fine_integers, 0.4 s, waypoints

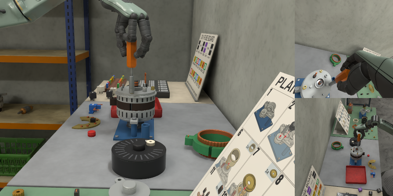R 570 -220 256, 1 1 -100, 48 -88 0, 34, tips 20 30 148, 30 83 150, 8 82 149, -13 48 79. Base. Camera 238 -950 323, 45 86 -25, 89 -46 2
56975,-22043,25637,-30409,-7691,-143,3383,1972,2990,14835,3032,8323,14991,816,8242,14925,-1328,4817,7927,0,0,0

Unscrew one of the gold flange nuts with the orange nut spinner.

56986,-22002,25631,-31446,575,28,1696,1976,3964,14836,3033,7653,14995,815,7249,14927,-1330,4817,7937,-1,-1,0
